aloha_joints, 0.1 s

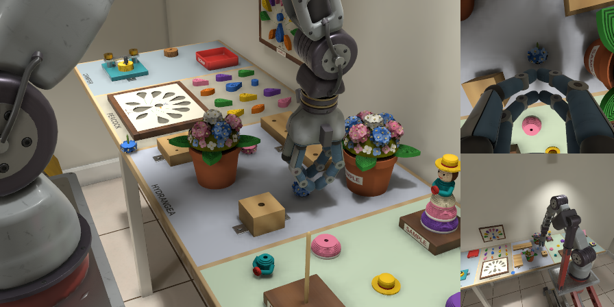R joints -14 41 115 21 22 5, 751 153 64, 2 14 -99, 99 -17 -1, 0, tips 18 -6 146, 18 6 147, -18 9 145, -18 -5 145. Torso joints 449. Base. Camera 304 -577 585, 33 81 -48, 92 -39 -4
[-0.240, 0.721, 2.009, 0.361, 0.384, 0.079, 0.00, 0.018, -0.006, 0.146, 0.018, 0.006, 0.147, -0.018, 0.009, 0.145, -0.018, -0.005, 0.145, 0.449, 0.000, 0.000, 0.000]

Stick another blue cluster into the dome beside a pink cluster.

[-0.242, 0.721, 2.008, 0.358, 0.384, 0.084, 0.00, 0.018, -0.005, 0.145, 0.018, 0.004, 0.146, -0.018, 0.008, 0.145, -0.018, -0.004, 0.145, 0.449, 0.000, 0.000, 0.000]
